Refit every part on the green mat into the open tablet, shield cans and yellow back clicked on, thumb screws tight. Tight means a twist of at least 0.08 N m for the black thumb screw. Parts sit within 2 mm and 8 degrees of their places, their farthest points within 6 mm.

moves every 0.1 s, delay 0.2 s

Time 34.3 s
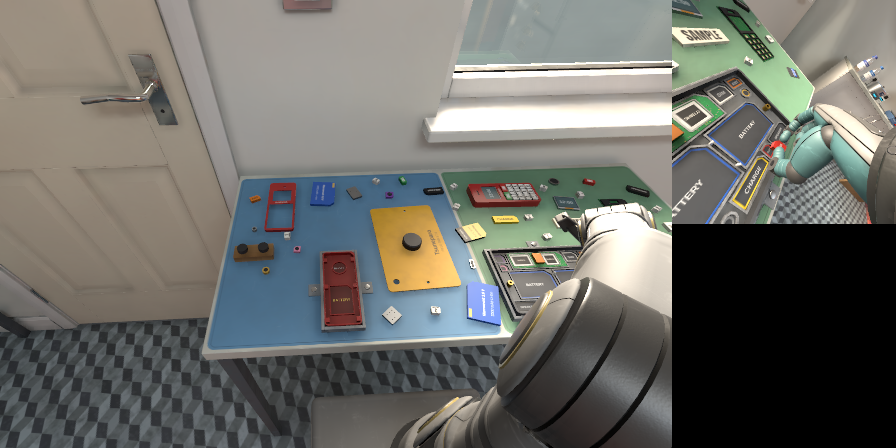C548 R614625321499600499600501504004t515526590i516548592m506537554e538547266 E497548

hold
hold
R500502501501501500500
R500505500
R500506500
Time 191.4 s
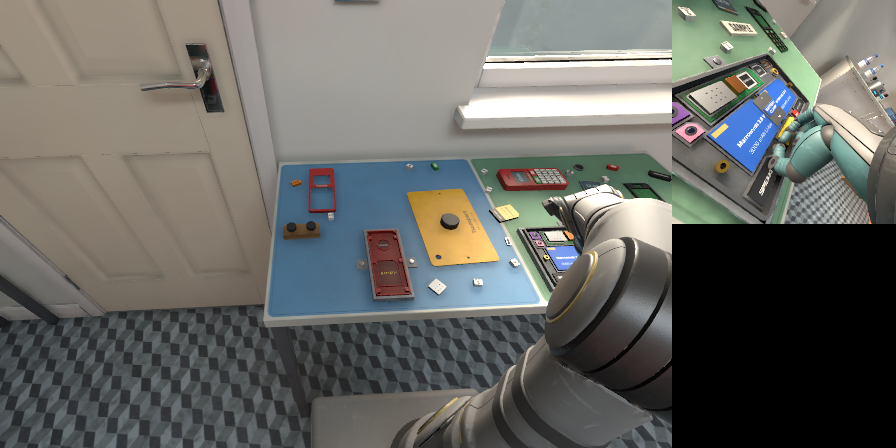C548 R617630331500600500600500505001t515528591i516547591m506537557e549549269 E497548

R501502500i501496498
hold
hold
hold
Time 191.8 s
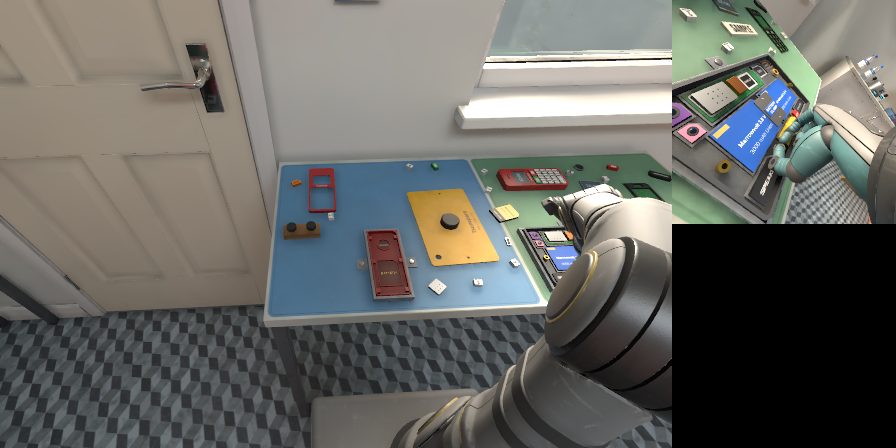C548 R617630331500600500600500505002t515528591i516547592m506537555e550549270 E497548

hold
hold
hold
hold
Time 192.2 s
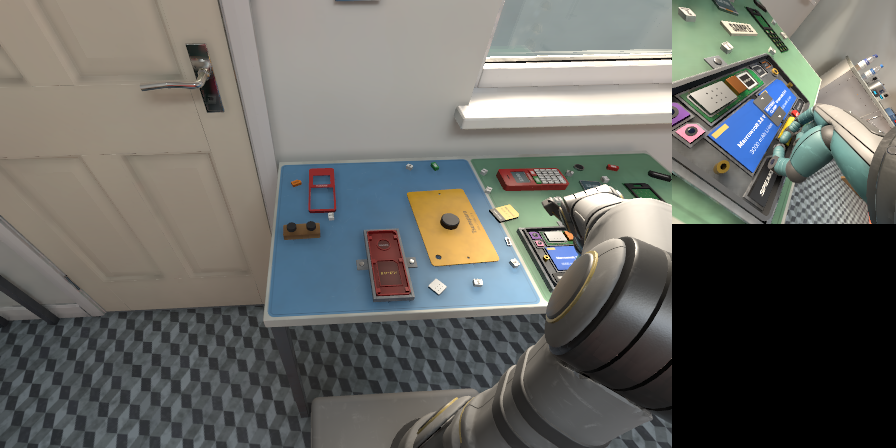C548 R617630331500600500600500505002t515527591i516546591m506537555e550549269 E497548

hold
hold
hold
hold
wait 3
